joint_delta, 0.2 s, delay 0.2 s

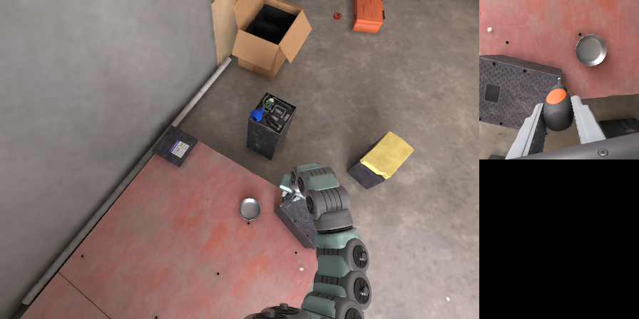R joints 26 0 30 26 60 -33 -145, 369 -289 395, 0 0 -100, 77 64 0, 34. Torso joints 105. Base. Head -26 69. Camera 271 -25 1298, 33 -16 -93, -43 -90 0

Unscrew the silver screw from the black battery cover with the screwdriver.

R545503477511466488715490 B500500500
